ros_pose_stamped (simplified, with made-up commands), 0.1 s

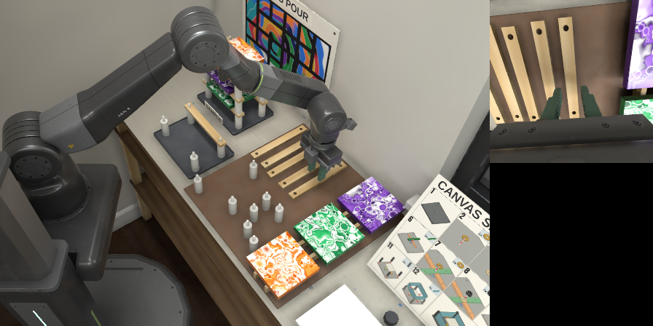R 196 -658 862, 0 0 -100, -81 -59 0, 31. Base. Camera -627 -461 1919, 63 0 -78, 0 -100 0
pose: {position: {x: 0.1962, y: -0.6581, z: 0.8618}, orientation: {x: 0.890, y: -0.455, z: 0.002, w: 0.001}}
gripper: {position: 0.0307}
base: {forward: 0.0000, left: 0.0000, turn_left: 0.000}

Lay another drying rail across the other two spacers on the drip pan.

pose: {position: {x: 0.2006, y: -0.6633, z: 0.8307}, orientation: {x: 0.890, y: -0.455, z: 0.002, w: 0.000}}
base: {forward: -0.0003, left: 0.0001, turn_left: 0.000}
